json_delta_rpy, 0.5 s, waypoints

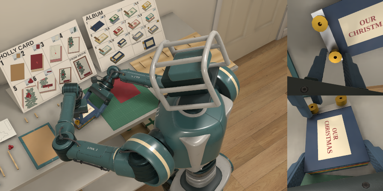R 565 -19 837, 7 80 -59, 100 -8 0, 95. L 544 86 866, 0 0 -100, -63 -77 0, 30. Base. Camera -358 760 2287, 40 -52 -75, -78 -62 1

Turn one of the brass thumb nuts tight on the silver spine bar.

{"right": {"position": {"x": 0.2, "y": 0.1, "z": 0.2}, "rotation": {"roll": 0.0, "pitch": -0.1, "yaw": 0.0}, "grip": 0.77}, "left": {"position": {"x": -0.2, "y": 0.8, "z": 0.2}, "rotation": {"roll": -0.1, "pitch": 0.1, "yaw": 63.8}}, "base": {"forward": 0.0, "left": -0.1, "turn_left": 0.0}}
